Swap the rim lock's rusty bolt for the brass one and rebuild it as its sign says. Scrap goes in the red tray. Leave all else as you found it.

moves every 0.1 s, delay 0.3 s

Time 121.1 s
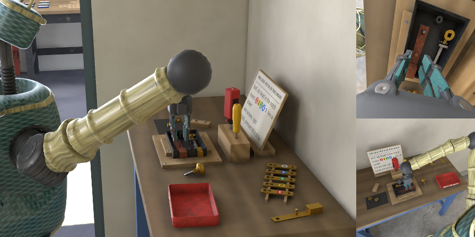C521 R505693710500600499599500515028e510602595

R500517500e506507503
R500512501e505506503
R500509501e503504503
R499505500
hold
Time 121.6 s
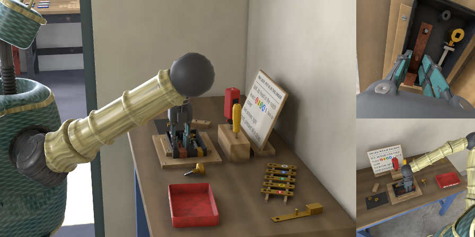C521 R506702710500600500599500515028e512604597

hold
R499501500500500500490
hold
hold
hold
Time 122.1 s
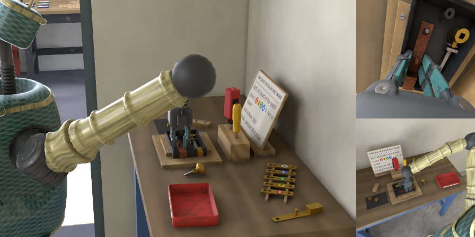C521 R506704710500600500599500515028e513605597

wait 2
R500494500
R500486500
R500476500
R500471497e493493491
R501475483499501500500e493498477
